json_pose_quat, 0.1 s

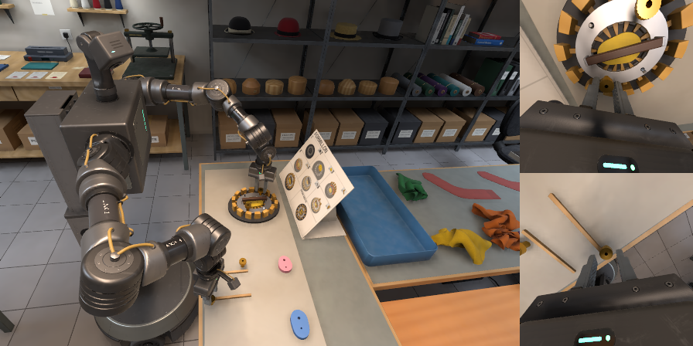R 333 -490 66, 0 0 -100, -48 -88 0, 35. L 584 -39 75, 0 0 -100, -87 49 0, 25. Base. Camera 328 -964 904, 20 77 -61, 98 -20 7
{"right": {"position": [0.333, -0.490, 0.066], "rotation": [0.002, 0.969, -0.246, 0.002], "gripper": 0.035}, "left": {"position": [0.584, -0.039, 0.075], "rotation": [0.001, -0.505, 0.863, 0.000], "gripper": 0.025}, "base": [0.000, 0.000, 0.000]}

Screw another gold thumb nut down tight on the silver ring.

{"left": {"rotation": [0.001, -0.324, 0.946, 0.000], "gripper": 0.017}}
